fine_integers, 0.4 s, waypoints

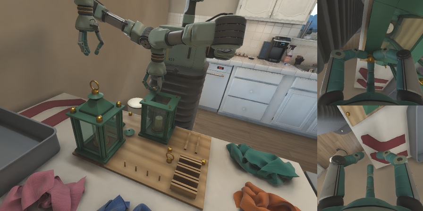R 370 -372 360, 0 0 -100, 55 -83 0, 34, tips 0 -25 146, 22 13 146, -22 13 146. L 307 -56 211, 0 0 -100, 73 68 0, 16, tips 0 17 131, 13 -8 132, -15 -6 132. Base. Camera 963 186 530, -83 -27 -50, -36 93 9
36975,-37167,36043,30082,9046,-25,3447,0,-2495,14622,2227,1258,14627,-2161,1291,14634,30654,-5556,21073,12492,28806,51,1568,0,1656,13139,1262,-793,13160,-1473,-638,13174,0,0,0

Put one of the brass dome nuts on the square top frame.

36981,-37156,36046,30071,9043,-29,3463,0,-2495,14621,2249,1332,14629,-2192,1298,14644,30727,-5501,21052,24575,19561,38,99,0,1280,12911,768,-289,12760,-731,-312,12760,-1,17,3
